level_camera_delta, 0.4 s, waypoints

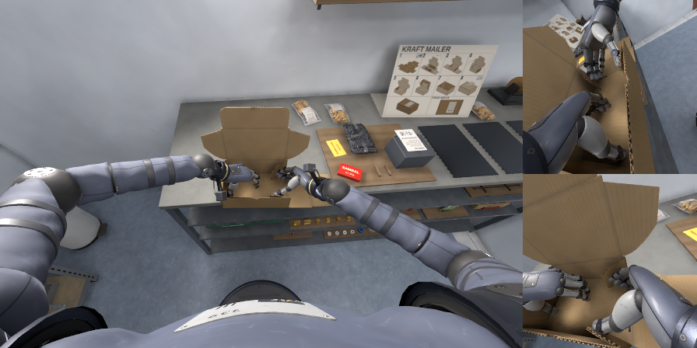R 59 623 378, -78 63 0, 14 18 98, 81, tips 17 0 125, 21 95 125, 4 96 125, -12 96 122, -27 98 106. L -65 663 377, 1 100 1, -91 1 -41, 82, tips 15 2 125, 21 -96 125, 4 -94 125, -12 -96 122, -27 -96 107. Base. Head -4 56. Camera 1500, 0 83 56, 100 0 0

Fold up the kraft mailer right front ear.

R500502502501500500504t500498499i500501500r500501500l500500500 L498508498499501501504t500500499i500500500m499491501r500501500l500498500 B500500499 E500500
